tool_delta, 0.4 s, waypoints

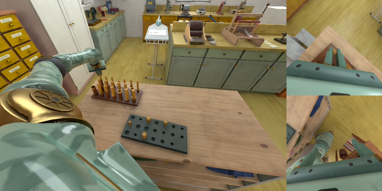R 443 243 -117, -1 100 1, 70 1 -71, 110. L -328 473 720, -17 89 43, 93 0 36, 12. Base. Camera 611, 0 70 72, 100 0 0

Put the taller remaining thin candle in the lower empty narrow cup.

R500500500 L494498514500500500488 B500500500
